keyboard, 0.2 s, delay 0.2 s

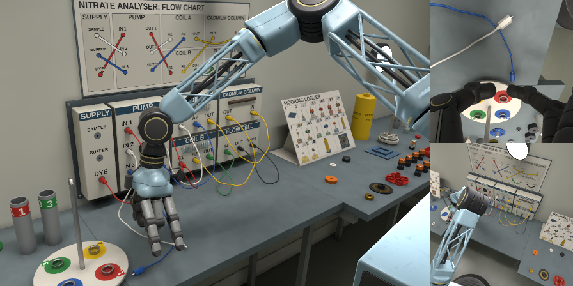R -164 551 776, -11 99 -12, 57 -4 -82, 17, tips 0 -21 158, 30 125 157, 0 19 160, -30 124 157. Base. Camera 652, 1 37 93, 100 -3 0

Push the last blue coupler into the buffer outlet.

> d2 f9 s10 x1
